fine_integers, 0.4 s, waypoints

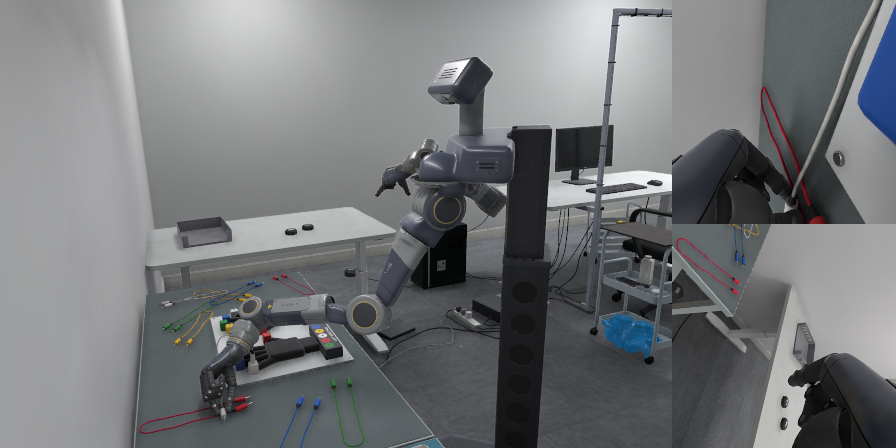R 352 -446 1092, 20 -61 -76, 95 31 0, 72, tips 15 -12 123, 15 106 124, 6 43 74, -10 40 66, -21 39 60. L 521 505 774, -46 57 -68, -77 -63 0, 1, tips 14 -35 125, 16 -58 127, 6 -44 74, -10 -40 66, -21 -39 59. Base. Camera -86 1321 1451, 34 -90 -25, -94 -35 -4
35169,-44562,109217,14783,20428,-5409,7175,1510,-1228,12299,1548,10552,12379,593,4343,7402,-1007,4019,6639,-2142,3907,5999,52108,50548,77418,-23528,11171,10229,135,1390,-3462,12511,1553,-5836,12691,631,-4358,7396,-980,-4008,6586,-2149,-3923,5941,0,0,0

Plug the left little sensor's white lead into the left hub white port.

35166,-44572,109215,14785,20431,-5407,7093,1492,-1200,12307,1568,10563,12422,593,4342,7392,-1016,3946,6689,-2108,3826,6045,52060,50566,77342,-23517,11170,10170,19,1700,-5394,11866,1966,-3690,11858,631,-4358,7096,-980,-4008,6286,-2049,-3923,5641,-5,48,-8
